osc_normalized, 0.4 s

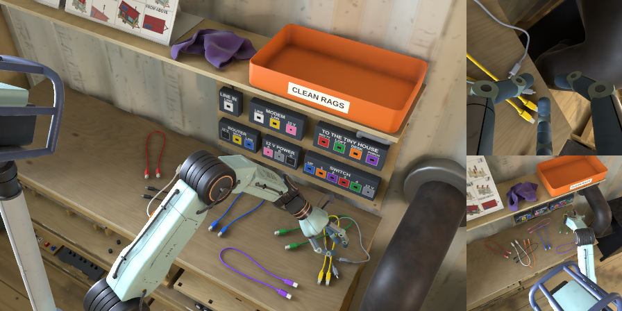R 529 -356 105, 10 -75 -66, -85 -41 34, 31, tips 0 -24 147, 20 12 146, -20 12 147. Base. Camera -347 -514 1298, 61 37 -70, 51 -86 0

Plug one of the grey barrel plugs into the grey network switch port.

[0.048, 0.036, -0.162, 0.083, 0.001, 0.425, 0.56, 0.000, 0.000, 0.000, 0.000, 0.000, 0.000, 0.000, 0.000, 0.000, 0.000, 0.000, 0.000]
